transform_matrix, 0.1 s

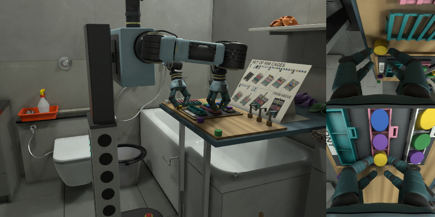R 449 -65 59, 0 0 -100, 100 0 0, 25, tips 19 -21 131, 19 21 131, -19 15 129, -19 -15 130. L 326 111 47, 0 -42 -91, 100 0 0, 32, tips 19 24 131, 19 -24 131, -19 -24 131, -19 23 131. Base. Camera -218 -1133 380, 33 91 -26, 94 -34 0
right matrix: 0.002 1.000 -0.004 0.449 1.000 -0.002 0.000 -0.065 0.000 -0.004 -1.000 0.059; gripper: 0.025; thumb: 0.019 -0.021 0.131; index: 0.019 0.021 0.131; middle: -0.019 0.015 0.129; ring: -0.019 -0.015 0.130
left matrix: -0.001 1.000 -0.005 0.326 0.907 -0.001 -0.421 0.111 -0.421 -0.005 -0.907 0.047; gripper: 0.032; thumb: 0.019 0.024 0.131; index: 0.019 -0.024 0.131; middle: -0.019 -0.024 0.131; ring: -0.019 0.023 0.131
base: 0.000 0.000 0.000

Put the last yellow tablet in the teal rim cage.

right matrix: 0.002 1.000 -0.003 0.449 1.000 -0.002 -0.001 -0.065 -0.001 -0.003 -1.000 0.054; thumb: 0.019 -0.022 0.131; index: 0.019 0.022 0.131; middle: -0.019 0.014 0.129; ring: -0.019 -0.014 0.130
left matrix: -0.002 1.000 -0.003 0.326 0.907 0.001 -0.421 0.111 -0.421 -0.004 -0.907 0.043; gripper: 0.027; thumb: 0.019 0.022 0.131; index: 0.019 -0.022 0.131; middle: -0.019 -0.022 0.131; ring: -0.019 0.022 0.131
base: 0.000 0.000 -0.001
